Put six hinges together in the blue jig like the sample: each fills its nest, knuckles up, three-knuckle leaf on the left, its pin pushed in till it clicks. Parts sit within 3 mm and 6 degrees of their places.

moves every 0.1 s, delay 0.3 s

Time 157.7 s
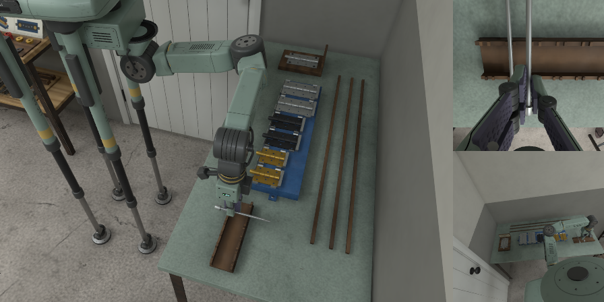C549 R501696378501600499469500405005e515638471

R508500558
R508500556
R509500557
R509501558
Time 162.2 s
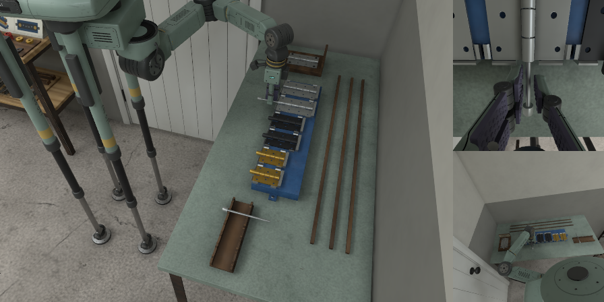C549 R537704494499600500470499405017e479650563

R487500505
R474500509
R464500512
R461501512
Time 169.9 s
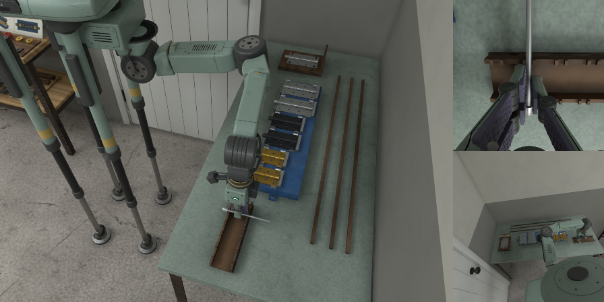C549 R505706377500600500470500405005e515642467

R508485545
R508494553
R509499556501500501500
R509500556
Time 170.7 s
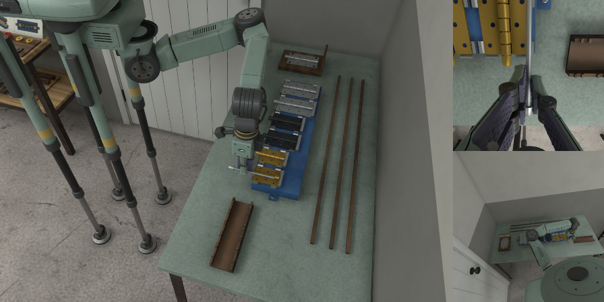C549 R510696409501600499470499405005e516636497

R509500557
R508500557
R508500555
R508500555
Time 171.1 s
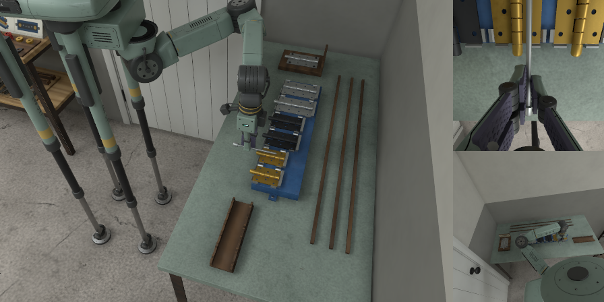C549 R514696433500600499470500405005e511637520

R508500554
R509500556
R509500555
R508500555
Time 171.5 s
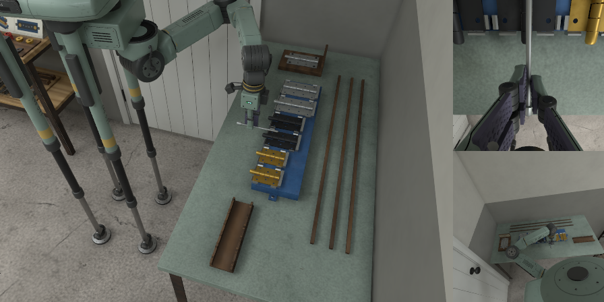C549 R517696456500600499469500405005e499640542

R508500555e461507531
R509500555e461505527
R509500554
R509500555
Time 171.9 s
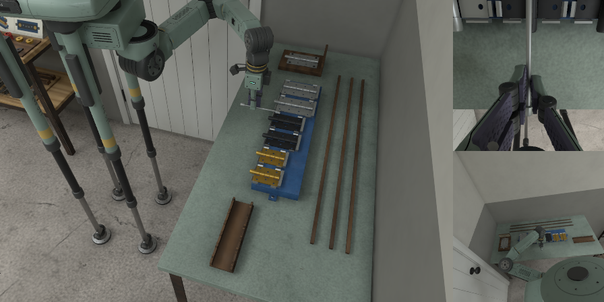C549 R521696480500600499469499405005e484645559

R508500555
R508502554
R508507550
R506513544
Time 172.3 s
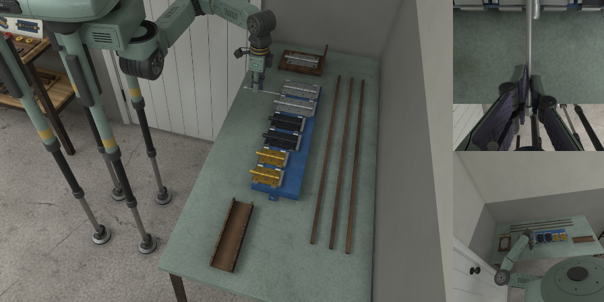C549 R525696506500600499469499405005e464649572

R504517526
R502519509
R500512500
R500504499
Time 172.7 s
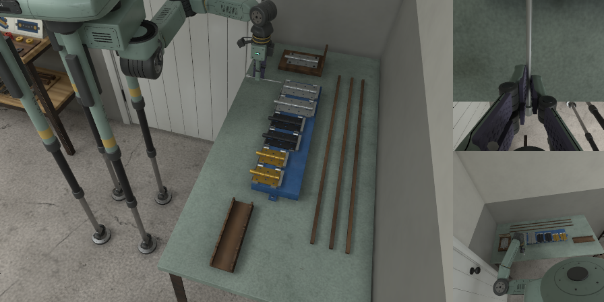C549 R528700524500600499470499405005e454653575

hold
R500500499
hold
R503500499
R506500498
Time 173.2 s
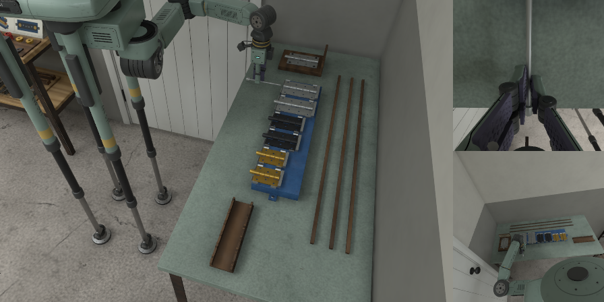C549 R528704524500600500470500405005e454655576

R508500498
R508499498
R511499497
R515500495
R520500493
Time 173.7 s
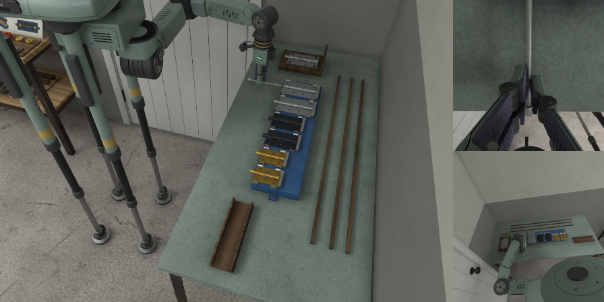C549 R530704523500600500470500405005e457654575

R524500492
R525500492
R523500493
R514500495
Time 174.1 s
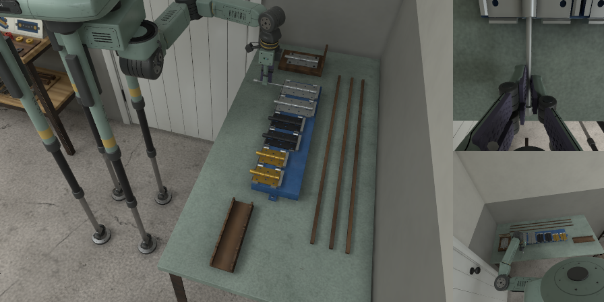C549 R536704521500600500470500405005e462654573

hold
R502500500
hold
R502500500499500500514
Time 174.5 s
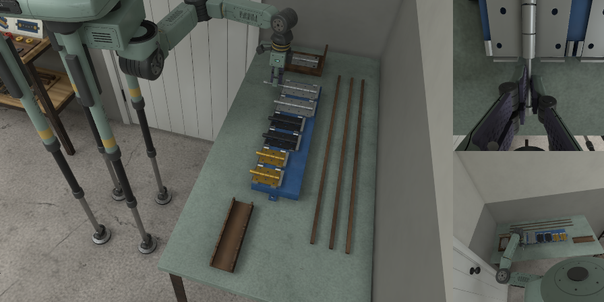C549 R544704518500600500470500405005e471653569

hold
hold
hold
R499500500
hold
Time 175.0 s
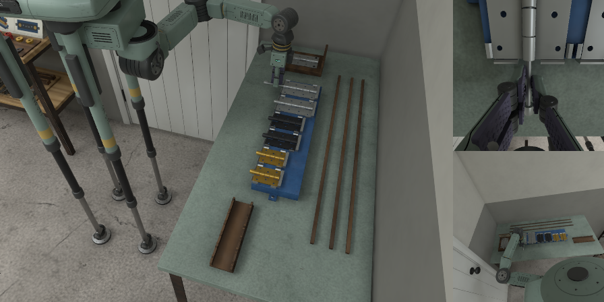C549 R545704518500600499469499405013e471654569

R498500501
R487500504
R474500508
R464501512
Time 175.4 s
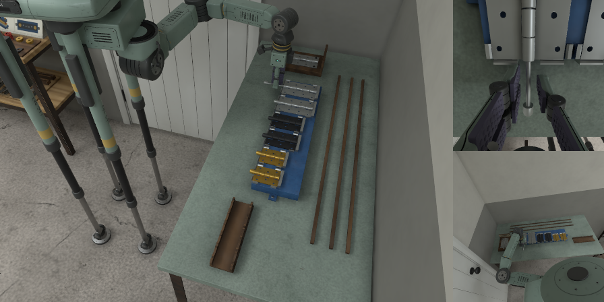C549 R545704518500600499469499405020e471654569

R461501513
R468502509
R481501502
R491501495
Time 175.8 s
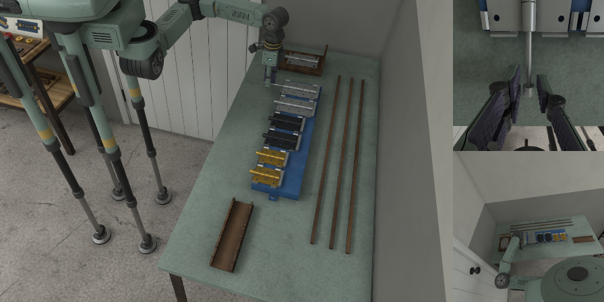C549 R536704521500600499469500405020e462654573

R496500491
R500500491
R505500493
R511500495
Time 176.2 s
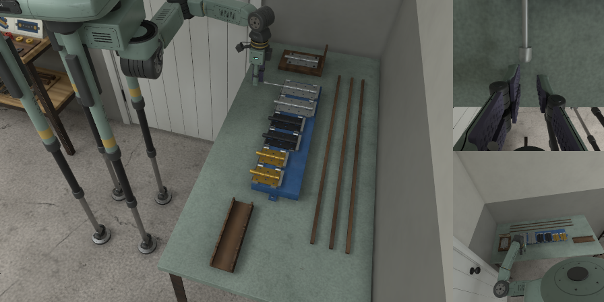C549 R526704523500600499470499405020e453655576

R515499495
R522499493
R526499492
R528499491
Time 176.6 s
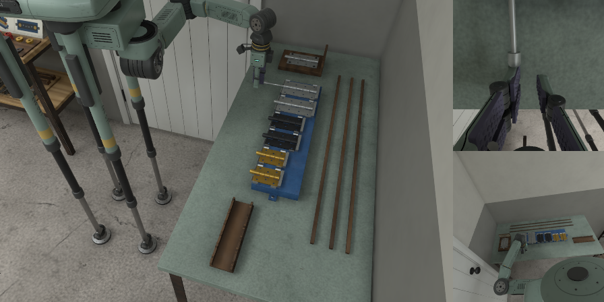C549 R528704520499600500470499405020e458654574

R527499492
R522499493500501498500
R516498495
R512498496
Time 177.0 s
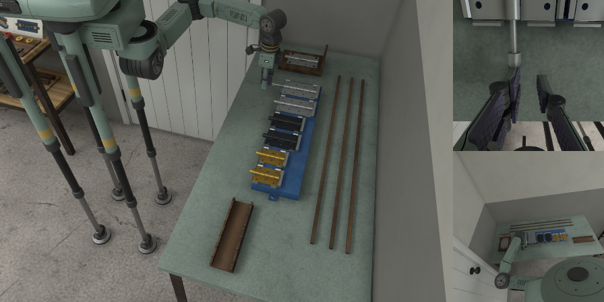C549 R537704517498600500470499405020e467653571

R509498497
R507498498
hold
hold
